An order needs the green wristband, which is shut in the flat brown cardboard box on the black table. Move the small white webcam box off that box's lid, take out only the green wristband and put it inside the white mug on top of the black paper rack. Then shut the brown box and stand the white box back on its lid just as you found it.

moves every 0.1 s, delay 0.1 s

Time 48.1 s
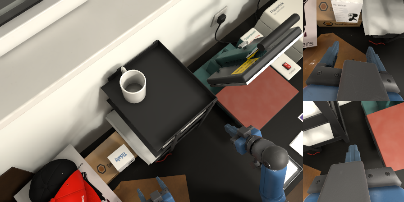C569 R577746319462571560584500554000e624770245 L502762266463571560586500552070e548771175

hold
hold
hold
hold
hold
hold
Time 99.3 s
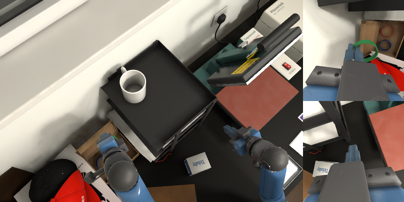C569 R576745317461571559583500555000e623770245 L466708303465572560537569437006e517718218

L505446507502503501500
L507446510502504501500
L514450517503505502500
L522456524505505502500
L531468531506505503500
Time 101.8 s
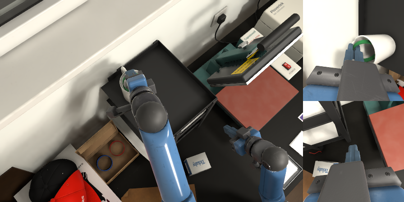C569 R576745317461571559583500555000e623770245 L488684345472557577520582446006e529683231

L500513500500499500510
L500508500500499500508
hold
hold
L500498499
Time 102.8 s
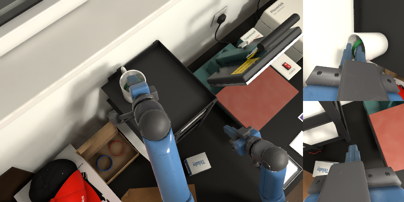C569 R576745317461571559583500555000e623770245 L490685339471557577520582447014e530695231

L505491487
L503495492
hold
hold
L495493493500500500486
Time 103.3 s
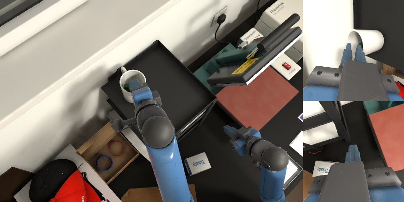C569 R576745317461571559583500555000e623770245 L491683336471557577520582446014e530698230

L489485484500500499500
L480482475501495495500
L472483469502490491500
L469492469503484486500
L468502473504480481500
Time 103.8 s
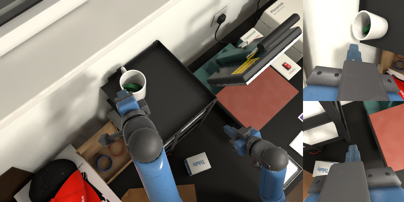C569 R576745317461571559583500555000e623770245 L481676324469558575533581451000e524697228

L468507476504478479500
L468507476504478480500
L469508476504478480500
L470511478504478480500
L471518483505478481500
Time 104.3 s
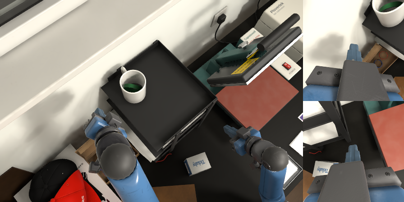C569 R576745317461571559583500555000e623770245 L462681309464567565579559484000e514697222

L474527489506477481500
L477537496508477483500
L480544503509478485500
L483548508508480486500
L486549510508481488500
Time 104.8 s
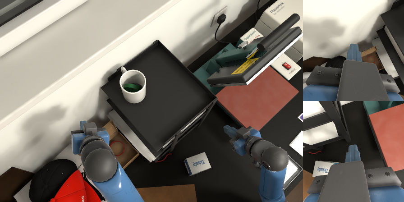C569 R576745317461571559583500555000e623770245 L450701308460570559591530527000e511705219

L487550511508481489500
L487550512509481489500
L488549511509482489500
L488549510508483490500
L490545509505488493500
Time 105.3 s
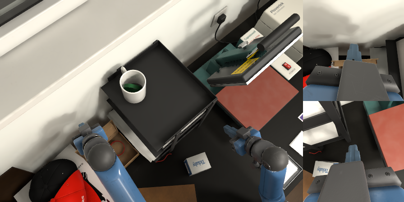C569 R576745317461571559583500555000e623770245 L442729314455570555580505560000e512710218

L494538506503493496500
L502528499
L509521491
L517511482500500500500
L523502476
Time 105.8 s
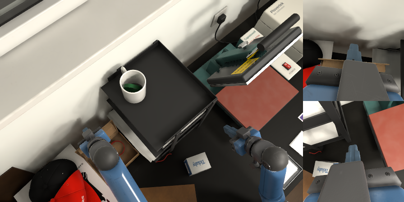C569 R575745318461571559583500555000e623770245 L445744312454571554576500565000e515722216

L526503473
L527507471
L527513471
L526518473
L523523476
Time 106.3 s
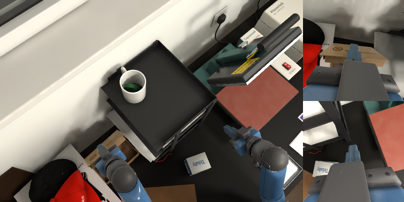C569 R576745317461571559583500555000e623770245 L458748298454570554576500565000e522741207

L521527478
L518531481
L515535484
L511533489
L507528493
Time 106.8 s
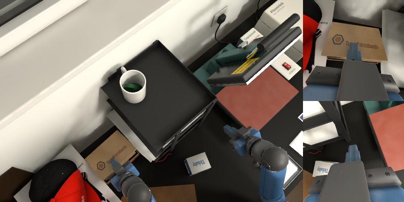C569 R576745317461571559583500555000e623770245 L468765287454571554576500565000e532756195

L504522496
L502518498
L501512499
L501509499
L501506499
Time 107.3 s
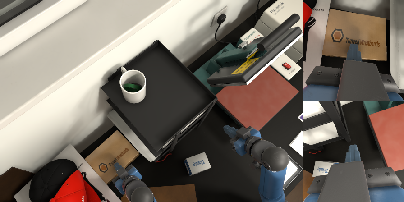C569 R576745317461571559583500555000e623770245 L469774286453570554576500565000e535761190

hold
L502500497
L505491494499500499540
L514478489499500500540
L524469483500500500540
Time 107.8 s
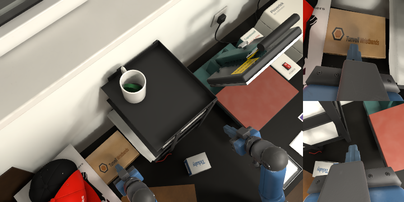C569 R575745318461571559583500555000e623770245 L473770283454571554576500565000e536762189

L534472479500500500540
L541480478500500500540
L545487478500500500540
L546489478500500500540
L547488478500500500540
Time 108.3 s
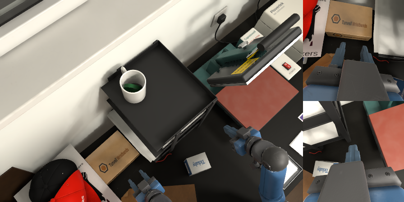C569 R576745317461571559583500555000e623770245 L495759271453570554576500565057e546768182

L547488478499500499538
L548490479499501499500
L549492482500502500500
L551498488500505500500
L552504495500508500500
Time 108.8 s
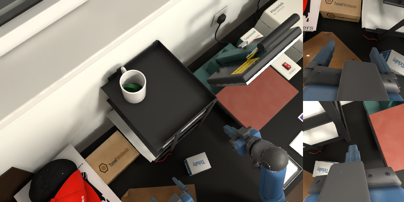C569 R576745317461571559583500555000e623770245 L518755262455570555577500563094e554771176

L553510502500512500500
L552515507500514499500
L549517510500515499500
L547517511500515500500
L538515509499512500500
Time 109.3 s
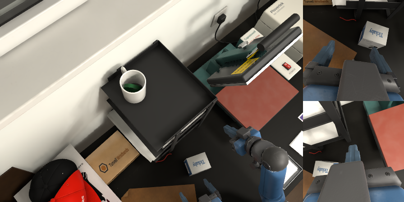C569 R576745317461571559583500555000e623770245 L549763265471570565591500541094e562774167

L527510507500509499500
L515506504500505499500
L505502501500502500500
hold
hold
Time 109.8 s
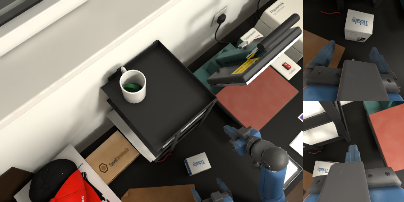C569 R576745317461571559583500555000e623770245 L556766267477571567594500533094e563775166

L499504507
L498508516
L496513525
L495516531
L494517530
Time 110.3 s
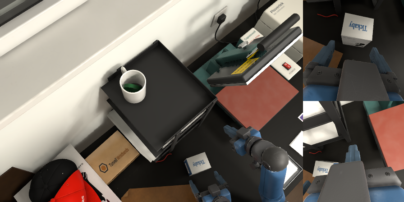C569 R576745317461571559583500555000e623770245 L555770275477571567594500533094e563774169

L492516527
L492515524
L493513521
L494511517
L495508512
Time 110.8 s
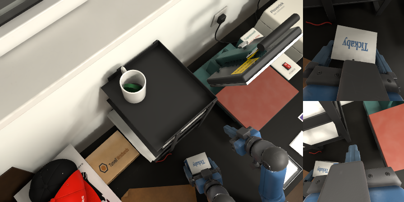C569 R576745317461571559583500555000e623770245 L551779290477571567594500533094e562771178

L498504506
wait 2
L500500500500500500497
L500500500
hold
L500499500500500500497
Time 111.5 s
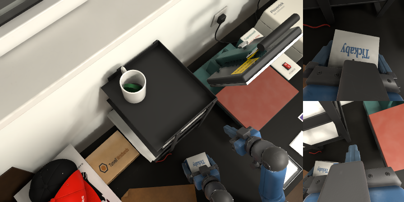C569 R576745317461571559583500555000e623770245 L550780292477571567594500533094e562771179

L500499500500500500497
hold
L500500499500500500497
hold
L500500500500500500497
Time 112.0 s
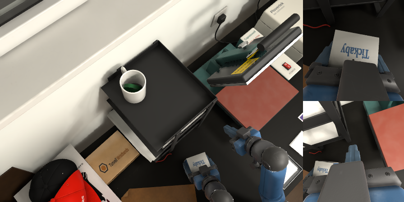C569 R576745317461571559583500555000e623770245 L550780292477571567594500533086e562771179

L500500500
L500500500500500500497
L500500500500500500497
L500500500500500500497
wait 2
L500489500500500500497
L499478499
L494469496500499500500
L486467490500498500500
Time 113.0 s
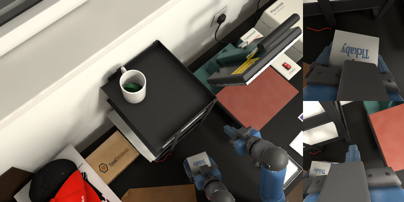C569 R576745318461571559583500555000e623770245 L549774291477571567594500533085e562770181

L473474481500496500500
L462485474500495500500
L457492470500495500500
L455493470500495500500
L456493470500495500500
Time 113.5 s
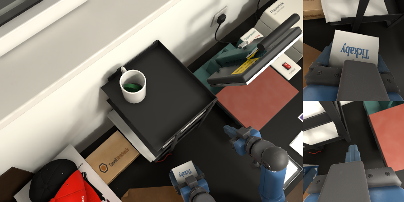C569 R575745317461571559583500555000e623770245 L532764279472571565592500540085e557771179

L456493470500494500500
L454494474500494500500
L451495482500494501500
L451497499500493501500
L453498516500493500500
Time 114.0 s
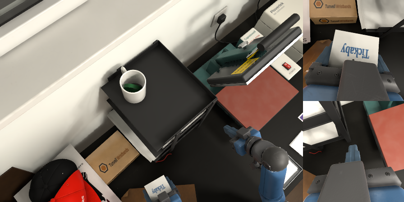C569 R576745317461571559583500555000e623770245 L503761267464570561586500551085e549771175

L458500529500493500500
L463501536500494500500
L465501540500495500500
L465501540500495501500
L466501540500494501500
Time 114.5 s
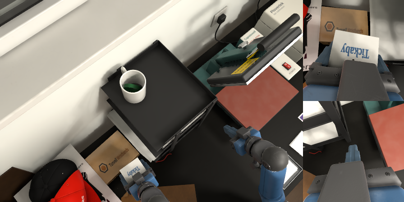C569 R576745317461571559583500555000e623770245 L481762285458571556580500560085e538761191

L468502539501494500500
L475507533501496500500
L483513524500498500500
L492514515
L498512508501500501509
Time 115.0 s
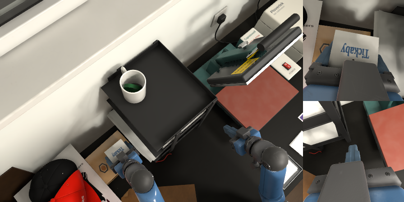C569 R575745318461571559583500555000e623770245 L469766300454571553576500565085e532751201

L501507504
L501502501500500500500
hold
hold
hold
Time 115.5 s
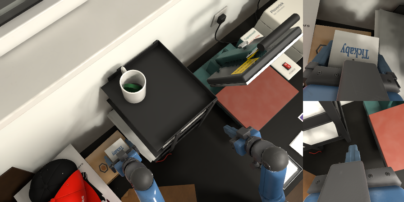C569 R576745317461571559583500555000e623770245 L469769301454571554576500565094e532751202

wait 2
L505494495
L510487489
L514482483
L517481480
L519484474
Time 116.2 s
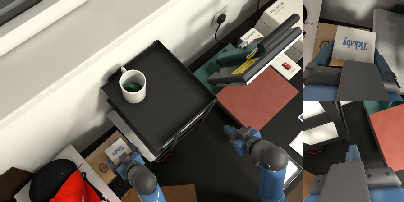C569 R576745318461571559583500555000e623770245 L474763296454571554576500565094e534755198

L520489469
L520497463
L520505458499501499500
L517513457497502498500
L515519458496503497500
